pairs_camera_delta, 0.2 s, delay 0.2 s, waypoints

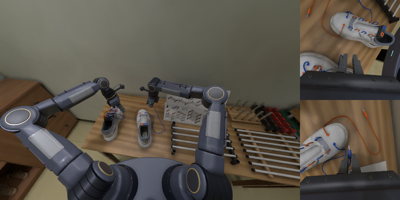R 11 43 780, -8 61 79, 37 -72 60, 8. L -185 68 687, 39 71 58, 36 46 -81, 13. Base. Head 0 49. Camera 1537, 0 -66 -75

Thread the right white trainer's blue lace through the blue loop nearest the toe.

R: position x=-18 y=+4 z=-15 rotation rx=-3.8 ry=-8.3 rz=-16.0 grip=-8 | L: position x=+0 y=+0 z=+0 | base forward=+0 left=-1 turn_left=+0.0 | head pan=+0.1 tilt=+0.0
